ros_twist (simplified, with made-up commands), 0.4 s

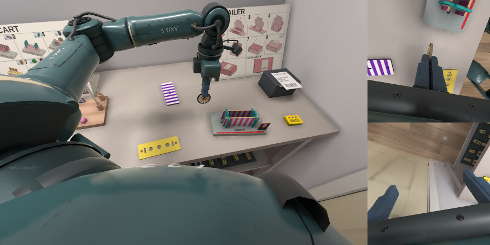R 331 -335 1143, 0 0 -100, 30 95 0, 110. L 466 176 937, -10 -5 -99, -82 -56 11, 3. Base. Head 31 53. Camera 93 38 1278, 52 31 -80, 51 -86 0

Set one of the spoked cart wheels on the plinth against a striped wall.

right_twist: {linear: {x: 0.000, y: 0.000, z: 0.000}, angular: {x: 0.00, y: 0.00, z: 0.00}}
right_gripper: {position: 0.110}
left_twist: {linear: {x: 0.132, y: -0.199, z: 0.001}, angular: {x: -0.02, y: 0.01, z: -0.06}}
left_gripper: {position: 0.000}
cmd_vel: {linear: {x: 0.000, y: 0.000}, angular: {z: 0.000}}
head: {pan: 0.00, tilt: 0.00}
